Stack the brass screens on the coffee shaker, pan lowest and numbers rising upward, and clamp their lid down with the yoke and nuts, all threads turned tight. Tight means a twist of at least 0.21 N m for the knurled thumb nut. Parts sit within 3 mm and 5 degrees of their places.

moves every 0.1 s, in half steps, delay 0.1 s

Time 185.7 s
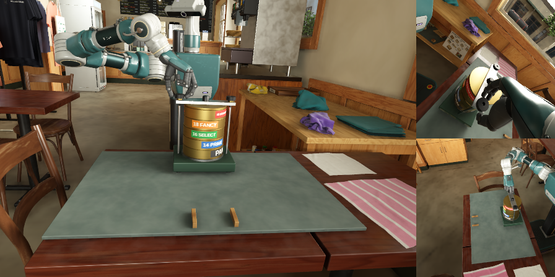C519 R477537466499600500597501523036t515521624i524572625m506572625r490541564l478540557e382509486

R502498504502394500500l500500501e567498446
R502498502502394500500
R502498502502396500500e577490454
R502498504502396502500l501499501
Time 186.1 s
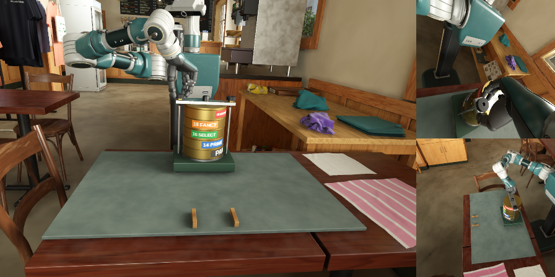C519 R477537466500600499553501585036t515521624i524572625m506572625r491540565l478540559e397509474

R502498504500410502500t500504500i500498500m500496500e569492468
R502498502500446502500i500497500
R500500502500478502500t500504500m500496500
Rt500504500i500497500m500496500
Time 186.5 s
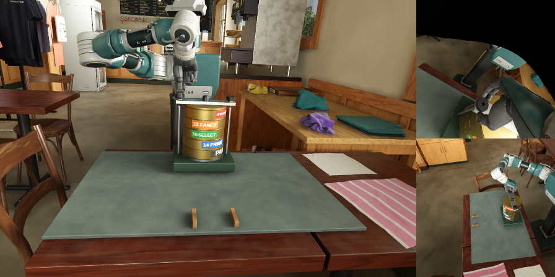C519 R478537466500600499494501600032t515524624i524571625m506570625r491540566l479539560e410507468

Rm500496500
Rt500503500i500497500m500501500
Rt500501500i500501501m500499500
R502500502500516500500t500507499i499498500m500496499r500500499l500500499
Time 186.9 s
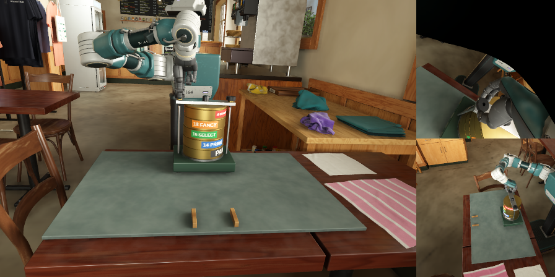C519 R477537466500600500491500600027t515526624i524568625m506568625r491540566l479539560e411507468

R502500504498558500500t501513497i499495499m500492498r500500497l500500497
R500500504498592500500i499493498e427500536
R498498504500604500500t502514496i499492498m499491497r500500497
R500498502500608500500t503516495i499491498r500500497l501501497
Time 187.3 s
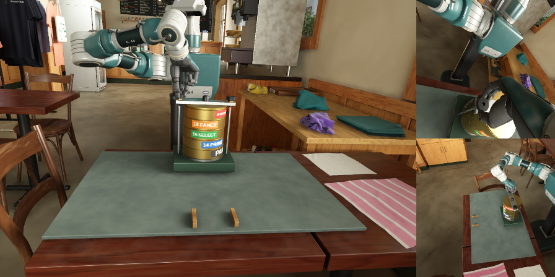C519 R478537466499600499538501593025t514528624i524568625m507567625r491540563l479539557e403507471

R502500502500608500500t504518495i499491498m499490497e418500558
R500500504498608498500t503519494m500490496r499500497
R502500504498608500500i499490497r499500497l500500498
R502500502498608500500l500500498
